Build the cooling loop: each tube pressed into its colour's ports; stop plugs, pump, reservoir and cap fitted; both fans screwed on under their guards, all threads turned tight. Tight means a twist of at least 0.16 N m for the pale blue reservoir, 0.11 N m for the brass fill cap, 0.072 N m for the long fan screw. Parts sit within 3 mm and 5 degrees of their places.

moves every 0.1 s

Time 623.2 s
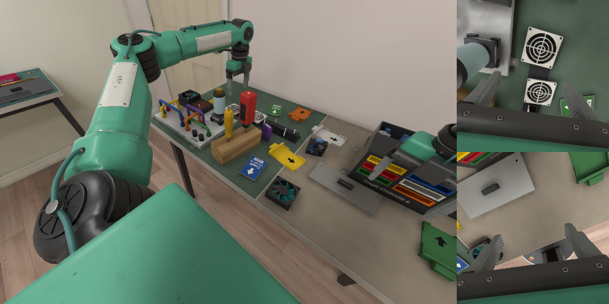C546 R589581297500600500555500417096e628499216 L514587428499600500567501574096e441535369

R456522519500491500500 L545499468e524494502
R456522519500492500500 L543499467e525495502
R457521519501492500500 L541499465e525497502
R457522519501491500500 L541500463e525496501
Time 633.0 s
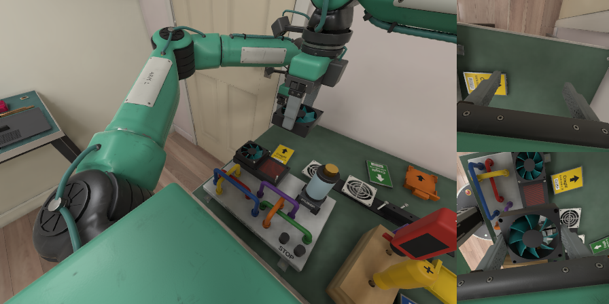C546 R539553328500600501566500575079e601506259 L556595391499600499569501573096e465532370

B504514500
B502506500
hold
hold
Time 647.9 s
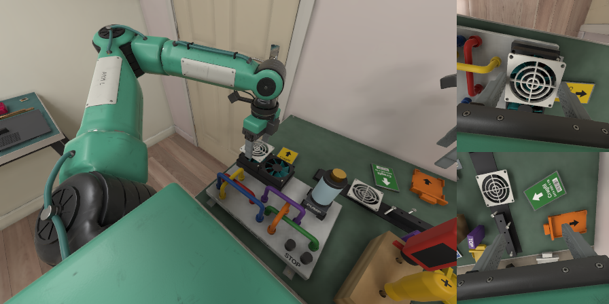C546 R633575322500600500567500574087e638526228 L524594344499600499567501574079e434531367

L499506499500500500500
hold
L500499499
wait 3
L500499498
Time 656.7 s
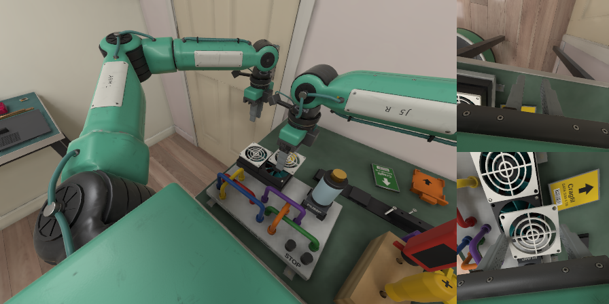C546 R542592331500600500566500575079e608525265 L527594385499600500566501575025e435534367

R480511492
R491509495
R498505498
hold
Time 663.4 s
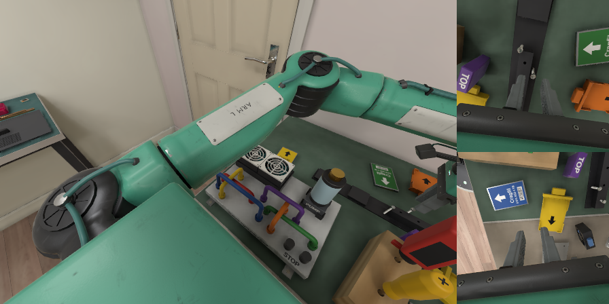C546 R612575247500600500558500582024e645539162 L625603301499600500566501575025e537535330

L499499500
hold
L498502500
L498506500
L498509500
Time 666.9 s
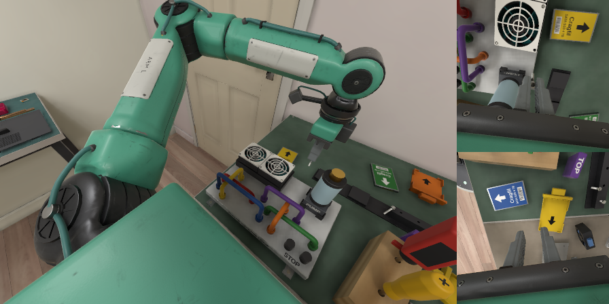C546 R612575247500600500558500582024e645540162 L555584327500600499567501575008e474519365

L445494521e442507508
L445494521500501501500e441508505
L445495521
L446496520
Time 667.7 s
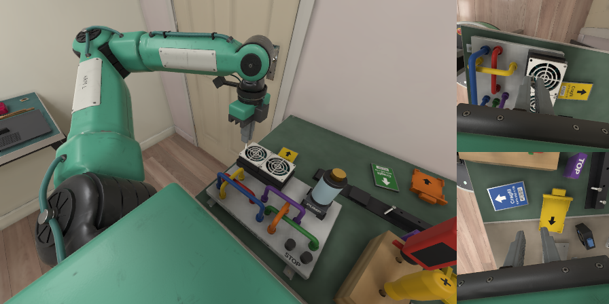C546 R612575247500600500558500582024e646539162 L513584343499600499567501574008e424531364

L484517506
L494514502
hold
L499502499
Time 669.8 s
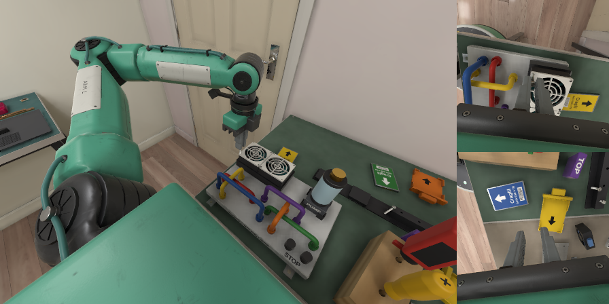C546 R612575247500600500558500582024e646539162 L510591343499600499567501574008e420536363

L500504500
L500504500
L499505499
L499505499
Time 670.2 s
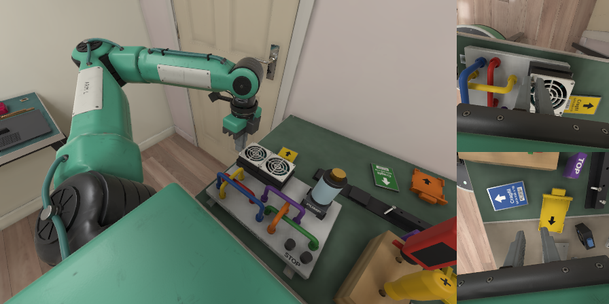C546 R612575247500600500558500582024e646539162 L510594343499600499567501574008e420537364

L499504499
L499504500
L499504500
L499505499
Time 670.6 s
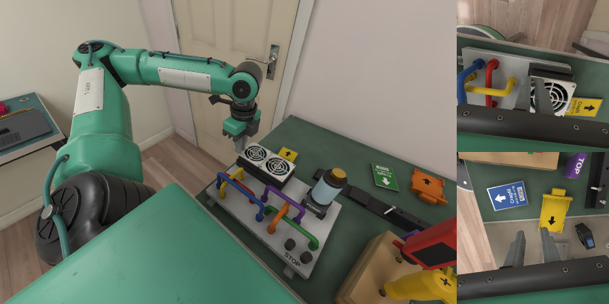C546 R612575247500600500558500582024e646539162 L510596344499600499567501574008e420538364

L499505499
L500505499
L500504499
L500503499
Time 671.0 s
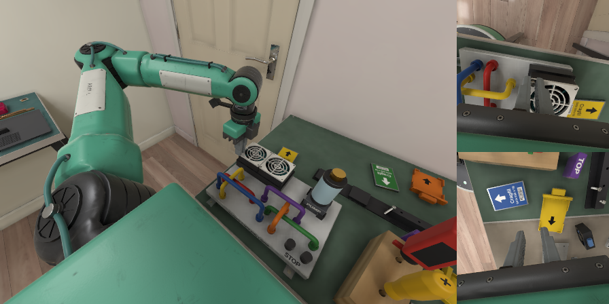C546 R612575247500600500558500582024e646539162 L510598343499600499567501574008e420539364

L499502499
L499502499
L499502500
L499499499
hold
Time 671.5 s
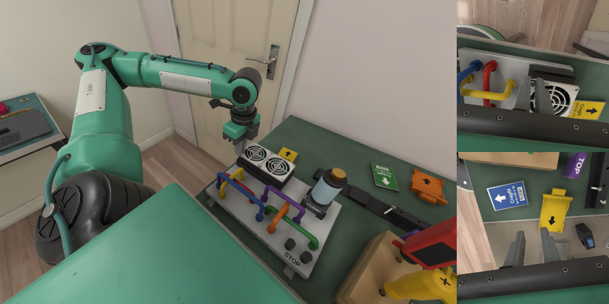C546 R612575247500600500558500582024e646539162 L510598343499600499567501574008e420539364

hold
hold
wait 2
L499499500500523500500
L499500500500546500500
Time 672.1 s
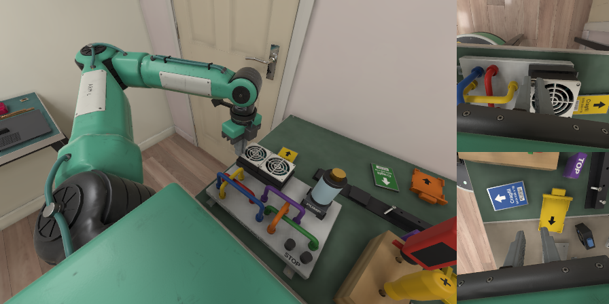C546 R612575247500600500558500582024e645539162 L510598343499600499582501557008e420539364

L500500500500555500500e502502501
L500500500500552500500
L500499500500533500500
L499497500500513500500
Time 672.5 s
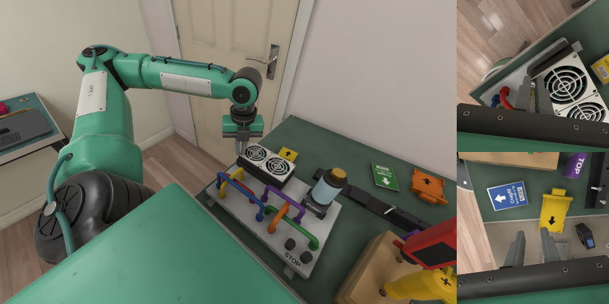C546 R612575247500600500558500582024e646539162 L511598343499600500600501501008e420540364

hold
hold
hold
L499499499500500500500
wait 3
L499499499500500500510
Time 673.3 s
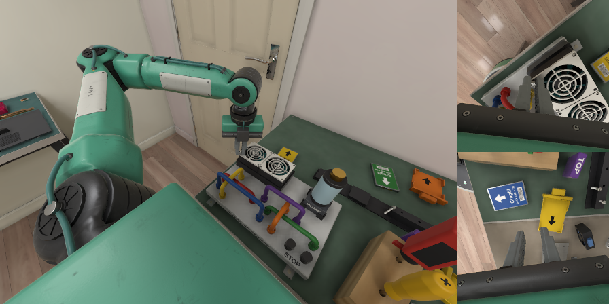C546 R612575247500600500558500582024e646539162 L510598343499600499600501500008e420541364

L499499499500500500508
hold
hold
hold
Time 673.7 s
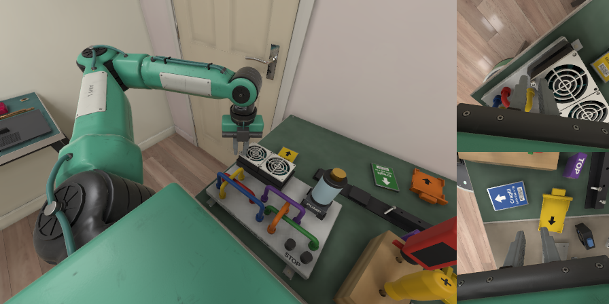C546 R612575247500600500558500582024e646539162 L510598343499600499600501500017e420541364

hold
hold
hold
R502502505500499500500 L500492501500499500500
R506506512 L501485504500499500509
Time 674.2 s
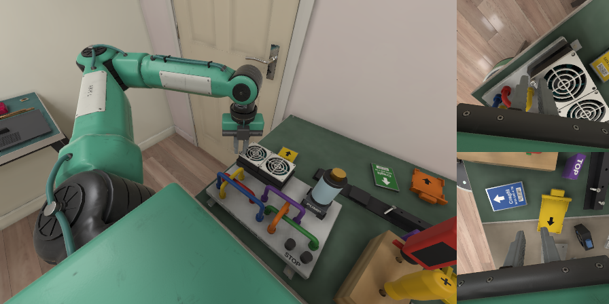C546 R613575248500600500557500582024e646540163 L511596344499600499600501500016e420540364

R512512523500497500500 L506482516500499500500
R518517532500496500500 L512483530500499500500
R521522539500495500500 L516486543500498500500
R522525543501494500500e506505534 L519490550e515494505
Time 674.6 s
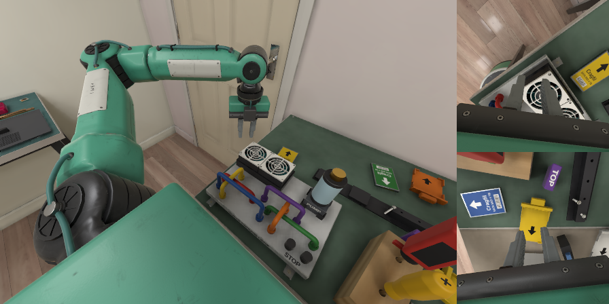C546 R621584263499600500552501585024e648541173 L516590358499600499600501503025e423539365

R522527543501494499500e505505536 L519494552501498500500e518493505
R522527541501495499500e504508536 L519497551501498500500
R520527536501495500500e503510532 L518502546501498499500
R516526529501496500500 L515507539501498499500
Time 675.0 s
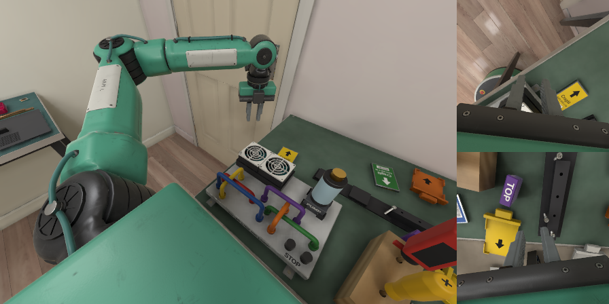C546 R629594278499600500546500589024e650544187 L523589377499600499600501505025e431537367

R510520518 L509509526
R504513509501499499500 L504509513
R501506502 L501505504
hold
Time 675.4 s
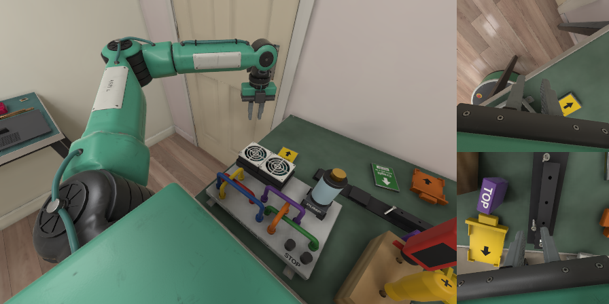C546 R631601283500600501544500590024e650547192 L526593385500600500600500506025e434538368

L500499499500500500500
hold
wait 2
R500499499
R501499498
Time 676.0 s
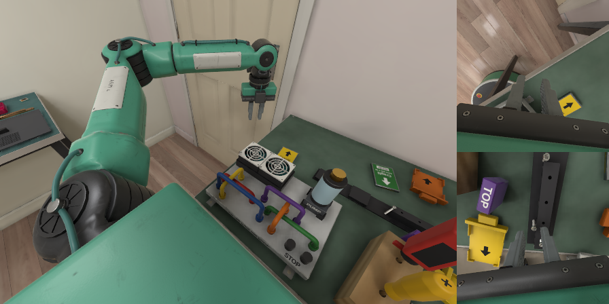C546 R631601283500600501544499590024e650547191 L526593385499600499600501506025e434538368

hold
hold
L500499499
hold
R499502500
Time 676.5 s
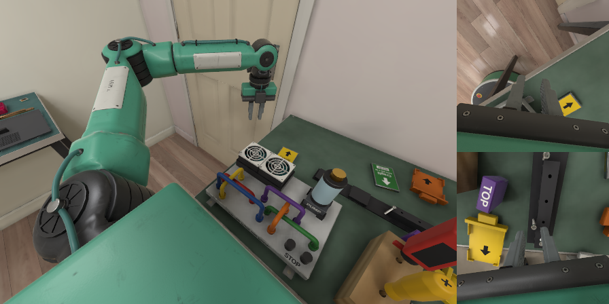C546 R632601283500600501544499590024e650547191 L526593385499600499600501506025e434538368

R499506500
R500510500
R500512500
R500511500
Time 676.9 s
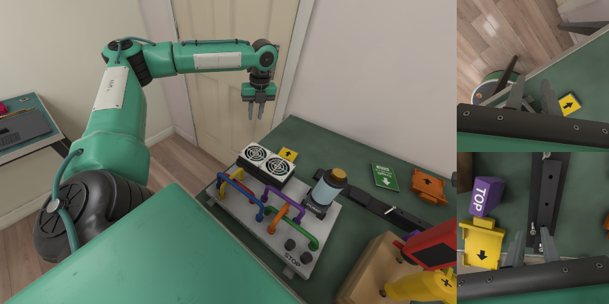C546 R632606284500600501544500590024e651549192 L526593385499600499600501506025e434538368

R500508500
R499504499
R499501499
hold
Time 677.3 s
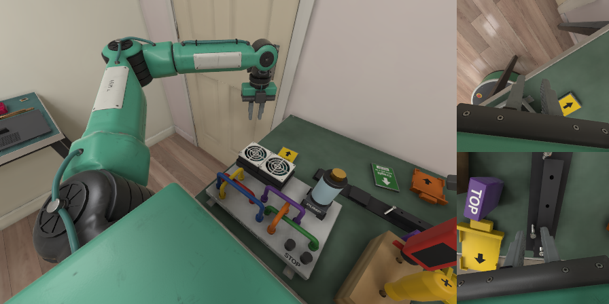C546 R632607284500600501544499590024e651550192 L526593385499600499600501506025e434538368

R500499499500500500476
hold
hold
hold
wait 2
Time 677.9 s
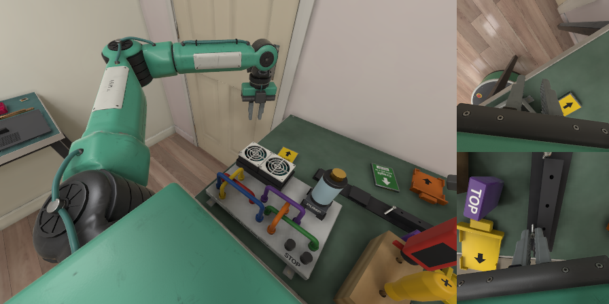C546 R632607284500600501544500590008e651550192 L526593385499600499600501506025e434538368

R499493499
R499486499
R500478500
R499474501
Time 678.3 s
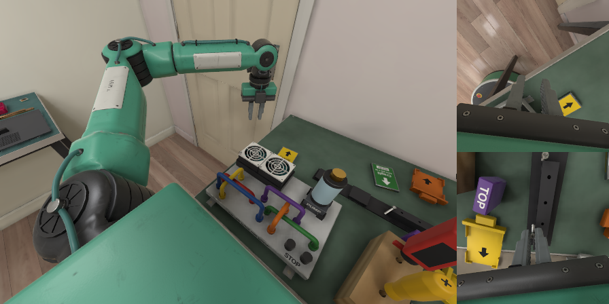C546 R632601284500600501544499590008e650548192 L526593385499600499600501506025e434538368

R491477507499499500500
R482481515
R471484525500498500500e496488532
R464484531e493486541
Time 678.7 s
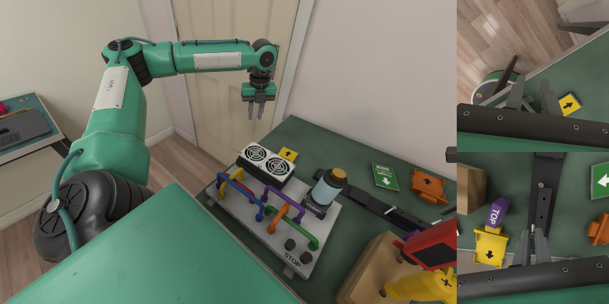C546 R623593292500600500542500591008e649544200 L526593385499600499600501506025e434538368

R460485533500498500500
R458486533501498500500
R457488532501498500500
R456488531500498500500
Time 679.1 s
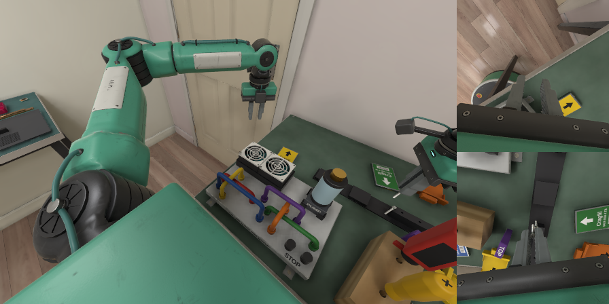C546 R605587306500600500540500592008e645539219 L526593385499600499600501506025e434538368

R455489529500498500500
R454490527501497500500e480490541
R452491524e478490539
R451491522500498501500e476493539
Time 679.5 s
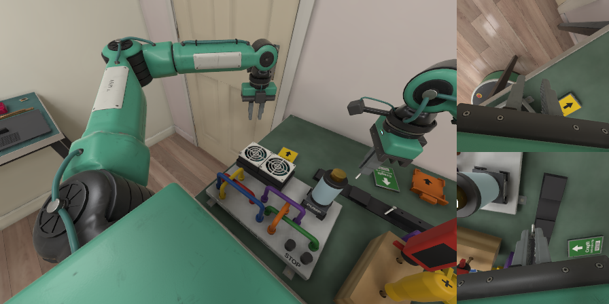C546 R584584317500600500537500593008e636534237 L526593385499600499600501506025e434538368

R450492519500498501500e474494538
R449493517501497500500
R448494514
R447495512501498500500
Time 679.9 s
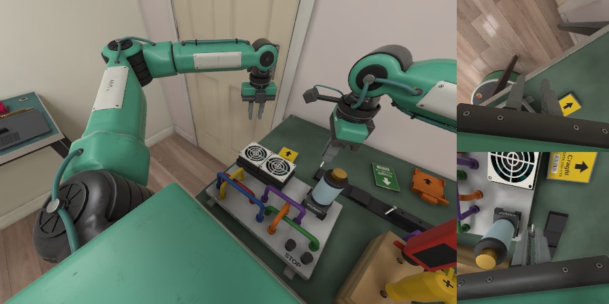C546 R565581324500600500534500594008e624531252 L526593385499600499600501506025e434538368

R446496510500498500500
R446498508500498500500
R446500506500498501500
R448503505501497501500
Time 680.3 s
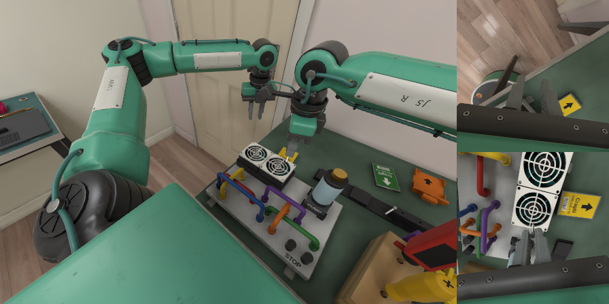C546 R539581328500600500530501595008e610530265 L526593384499600499600501506025e435538368

R454508504
R463512502
R477513500500499500500
R489510499
